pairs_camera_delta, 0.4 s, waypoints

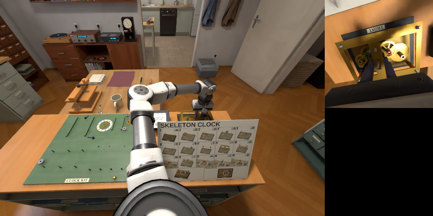R 230 50 783, 0 70 72, -100 2 -2, 28. Base. Camera 663, 0 -70 -71

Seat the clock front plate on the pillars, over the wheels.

position x=+0 y=+0 z=+0 rotation rx=-0.3 ry=+0.0 rz=+0.0 grip=+15 | base forward=+0 left=+0 turn_left=+0.0
